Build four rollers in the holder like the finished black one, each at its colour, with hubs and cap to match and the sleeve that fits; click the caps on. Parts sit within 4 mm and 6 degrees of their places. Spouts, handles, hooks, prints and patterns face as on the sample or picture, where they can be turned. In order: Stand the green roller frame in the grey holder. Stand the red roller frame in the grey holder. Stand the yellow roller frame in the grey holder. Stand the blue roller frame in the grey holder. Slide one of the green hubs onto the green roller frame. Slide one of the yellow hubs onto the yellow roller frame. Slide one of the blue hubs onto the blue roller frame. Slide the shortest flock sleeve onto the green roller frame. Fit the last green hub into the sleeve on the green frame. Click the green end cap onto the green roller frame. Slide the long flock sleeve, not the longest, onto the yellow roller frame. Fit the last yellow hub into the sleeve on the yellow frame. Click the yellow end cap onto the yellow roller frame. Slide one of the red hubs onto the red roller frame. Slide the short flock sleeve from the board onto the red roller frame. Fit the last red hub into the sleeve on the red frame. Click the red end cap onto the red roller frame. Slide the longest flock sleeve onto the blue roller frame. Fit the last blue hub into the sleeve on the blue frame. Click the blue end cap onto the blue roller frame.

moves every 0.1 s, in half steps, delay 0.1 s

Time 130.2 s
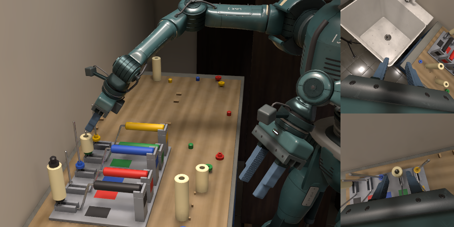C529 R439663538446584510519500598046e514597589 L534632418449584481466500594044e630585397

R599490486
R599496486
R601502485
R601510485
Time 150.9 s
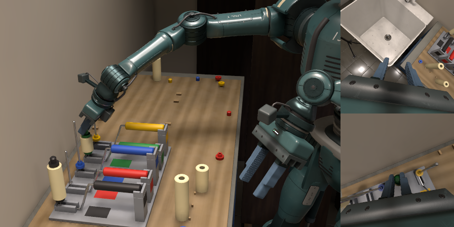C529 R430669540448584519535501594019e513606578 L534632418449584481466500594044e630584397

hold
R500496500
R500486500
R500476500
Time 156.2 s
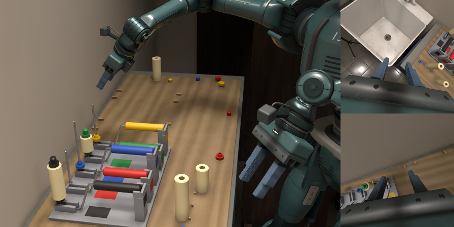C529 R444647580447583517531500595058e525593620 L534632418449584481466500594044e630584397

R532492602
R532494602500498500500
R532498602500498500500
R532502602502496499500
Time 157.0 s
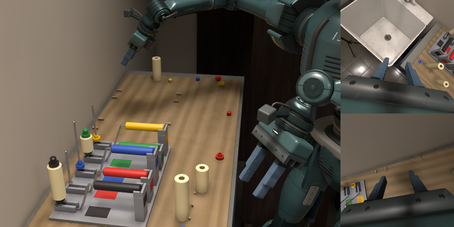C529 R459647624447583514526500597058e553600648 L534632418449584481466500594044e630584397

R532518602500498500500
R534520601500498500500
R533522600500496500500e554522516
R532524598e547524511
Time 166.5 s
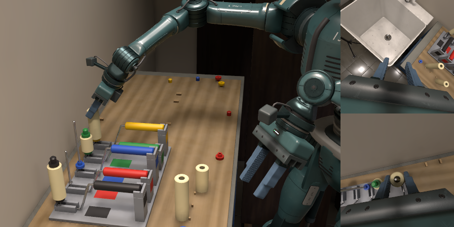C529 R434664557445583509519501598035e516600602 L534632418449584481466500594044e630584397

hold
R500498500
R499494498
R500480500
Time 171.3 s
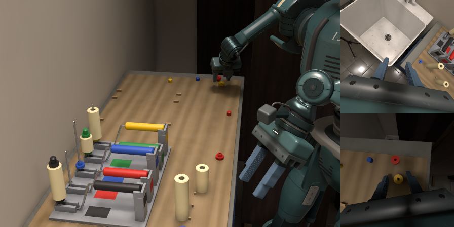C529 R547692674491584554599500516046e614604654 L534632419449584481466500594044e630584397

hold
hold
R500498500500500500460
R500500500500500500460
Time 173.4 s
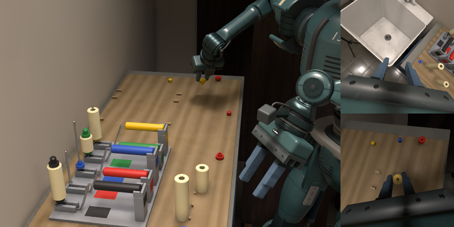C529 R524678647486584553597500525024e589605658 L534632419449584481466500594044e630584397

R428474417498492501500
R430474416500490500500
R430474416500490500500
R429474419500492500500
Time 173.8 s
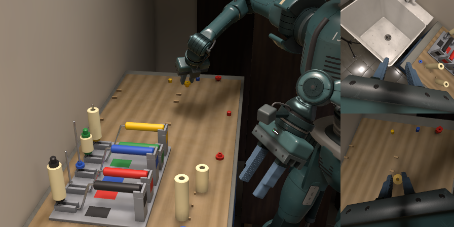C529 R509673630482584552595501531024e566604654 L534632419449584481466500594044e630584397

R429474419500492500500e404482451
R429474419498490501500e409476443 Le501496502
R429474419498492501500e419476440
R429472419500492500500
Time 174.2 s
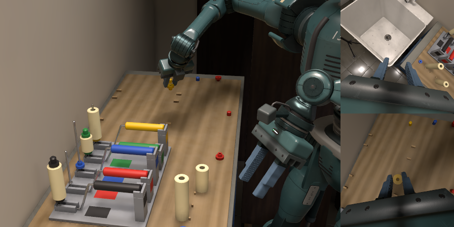C529 R493667612479584551593501537024e545600643 L534632419449584481466500594044e630583397

R431474418500490500500
R431476418500490500500
R431474418498492501500
R431472418498492501500
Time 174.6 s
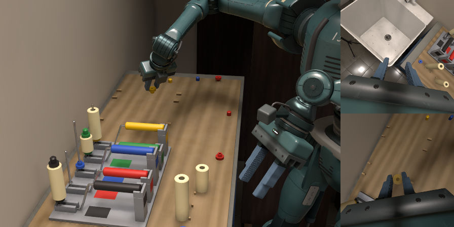C529 R478661595476584549590500543024e530597628 L534632419449584481466500594044e630583397

R431474418500490500500e453484416
R431474418500490500500e457486411
R429474419501492502500e465488409
R429474419499492503500
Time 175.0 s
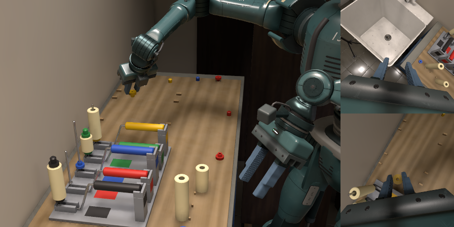C529 R463655577473584548587500549024e520594610 L534632419449584481466500594044e630583397

R429472419499490503500
R431474422500490500500
R439480432500492500500
R452486448
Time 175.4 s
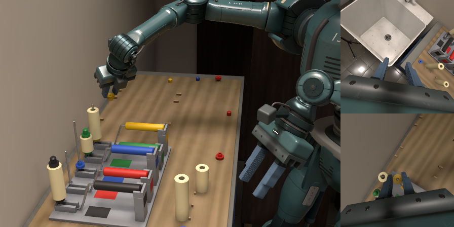C529 R447649560470584546584500554024e514593589 L534632419449584481466500594044e630583397

R467498476501496502500
R478510499
R486512508
hold
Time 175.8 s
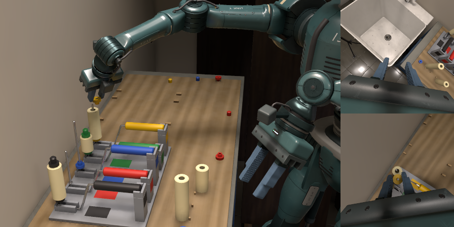C529 R439648553469583545582500557024e513595576 L534632418449584481466500594044e630583397

R500500500
hold
hold
R496500505
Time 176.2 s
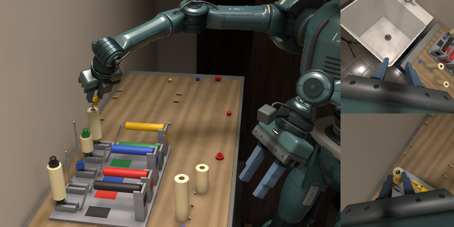C529 R439649553468583545582501557024e513596576 L534632418449584481466500594044e630583397

R494500509
R494502509
R494502509
R494502509
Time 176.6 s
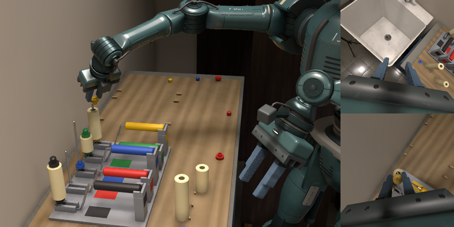C529 R438649555469583545583501556024e513596576 L534632419449584481466500594044e630583397

R494502509
R494500509
R494500509
R494502509
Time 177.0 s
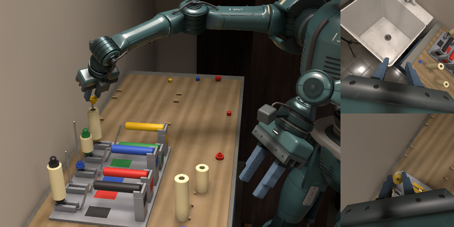C529 R436649557469583545583501556024e513597576 L534632419449584481466500594044e630583397

R495504508
R497506507
R496508505
R497510502
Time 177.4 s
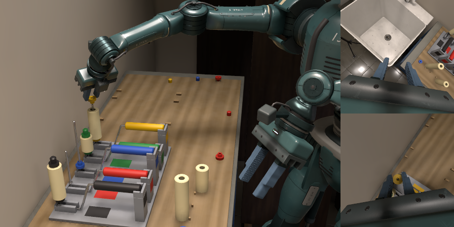C529 R435650558469583545583500556024e513597577 L534632419449584481466500594044e630583397

R500510500
R502510499
R500510500
R500512500
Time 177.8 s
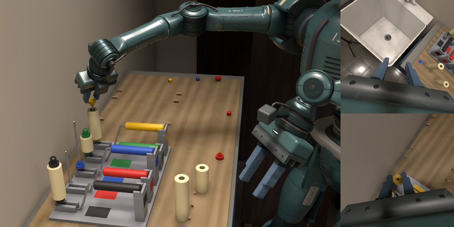C529 R435652558468583545583501557024e513598576 L534632418449584481466500594044e630583397

R500512500
R500512500
R500510500
R500510500
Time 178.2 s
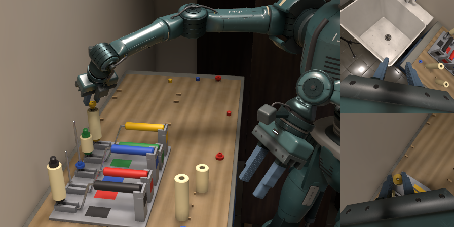C529 R435654558469583545583500556024e513600576 L534632419449584481466500594044e630583397

R500510500
R500510500
R500510500
R500516500
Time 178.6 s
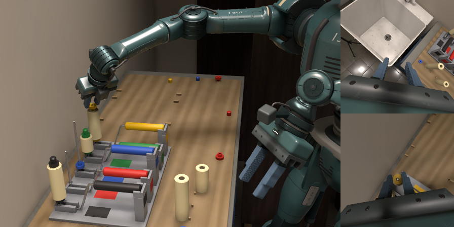C529 R435656558468583545583501556024e513600576 L534632419449584481466500594044e630583397

R500518500
R500518500
R500520500
R500522500
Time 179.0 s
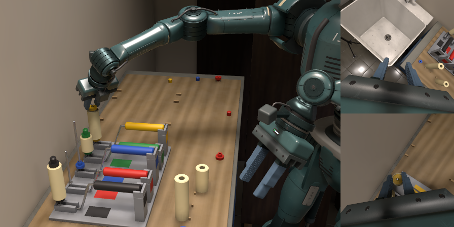C529 R435658558468583546583501556024e513601576 L534632418449584481466500594044e630583397

R500522500
R501524502
R497504499500500500500
R498504501499500498500
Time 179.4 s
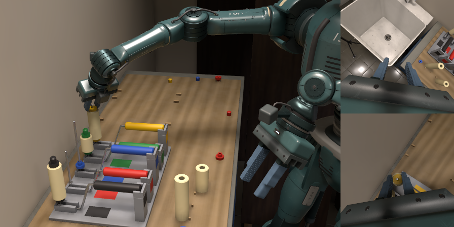C529 R435658558467583546583501556024e513602575 L534632418449584481466500594044e630583397

hold
hold
hold
hold
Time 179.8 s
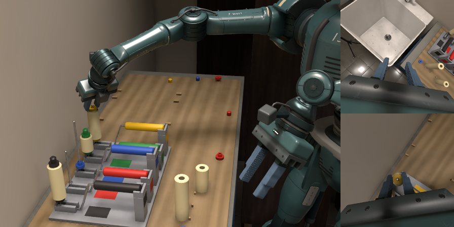C529 R435658558468583546583501556024e513602576 L534632419449584481466500594044e630583397

R500502500500500500500
hold
hold
hold
R500500500
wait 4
R500500500500500500515
hold
hold
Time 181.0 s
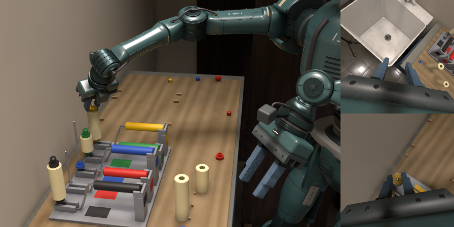C529 R435658558468583546583501556027e513601576 L534632419449584481466500594044e630583397

hold
R500494500499500498500
R501478502
R500464504499500498500
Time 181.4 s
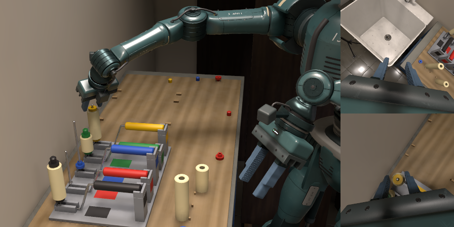C529 R435658558468583545583501556039e513601576 L534632419449584481466500594044e630583397

R501462506
R506472517500498500500
R517492536500494500500
R525508560500490500500
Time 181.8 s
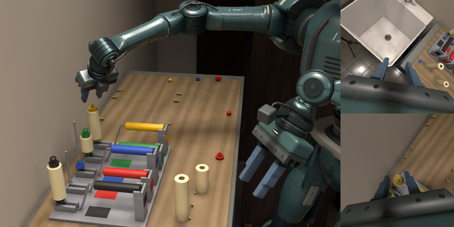C529 R436651560468584545582501557039e513597579 L534632418449584481466500594044e630583397

R534520578500486500500
R540524588500484500500
R544524591499484498500
R543524589499484498500
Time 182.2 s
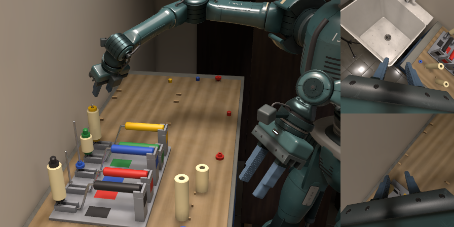C529 R443654576464583542576501565039e517595603 L534632419449584481466500594044e630583397

R543524589500484500500
R543524589500484500500
R541524590499484498500
R542524592499486498500
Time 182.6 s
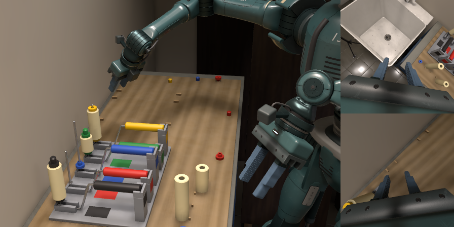C529 R452659595459584537568501573039e527597625 L534632419449584481466500594044e630583397

R542524592502486499500
R543524589502484499500
R543524589500484500500
R541524590500484500500
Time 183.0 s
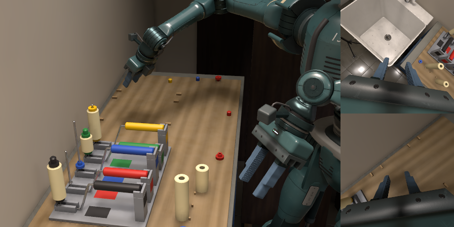C529 R462665614456584532559500581039e543600641 L534632418449584481466500594044e630583397

R541522590500484500500
R543522589499484498500
R543524589500484500500
R541524590500484500500e581514525
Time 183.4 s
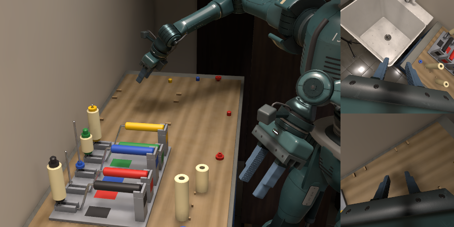C529 R471670634452584526549501587039e561604652 L534632419449584481466500594044e630583397

R542524592500484500500e578518520
R544524591500486500500
R544524591500486500500
R543524589502484499500
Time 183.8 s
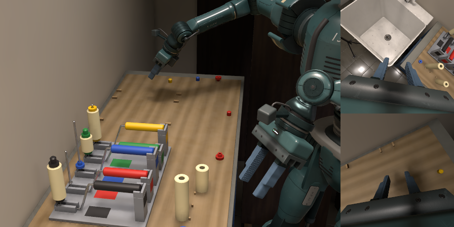C529 R480675653449584520538501592039e578607657 L534632419449584481466500594044e630583397

R543524589502484499500
R542522587499484498500e540510501
R542522587499484498500
R535520577500486500500
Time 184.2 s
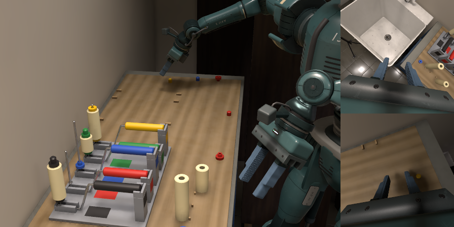C529 R490680672448584514527501596039e588608658 L534632418449584481466500594044e630583397

R528516558502488499500
R516508535
hold
R502502503500498500500
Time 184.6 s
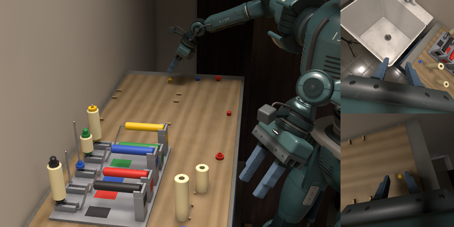C529 R496684685447584509519501598039e591610657 L534632419449584481466500594044e630583397

hold
hold
hold
R493514500501500502500
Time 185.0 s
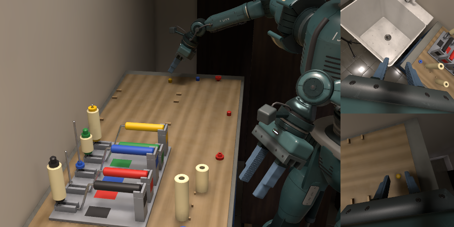C529 R496684685447584509519501598039e591610657 L534632419449584481466500594044e630583397

R488528500
R486538499
R488538500501502502500
R493534500e485512498
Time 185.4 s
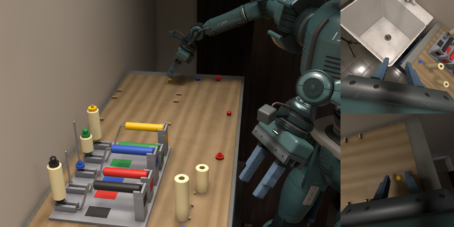C529 R494689685447584509519501598039e587611657 L534632419449584481466500594044e630583397

R500526500500500500500
R500514500
hold
hold
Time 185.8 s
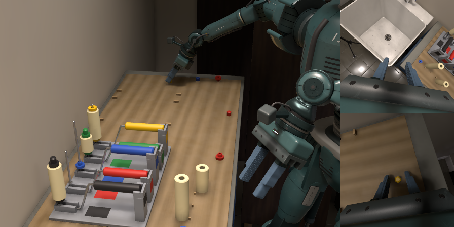C529 R493695685446584510519501598039e585613657 L534632419449584481466500594044e630584397

R500500500500500500461
hold
hold
hold
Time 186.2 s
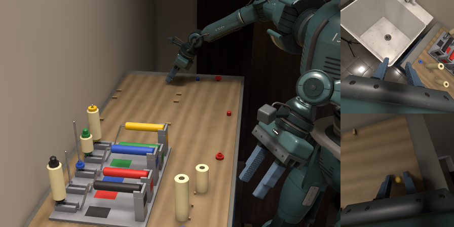C529 R493695685446584510519501598027e585613657 L534632419449584481466500594044e630584397

hold
hold
R500498500
R500484500
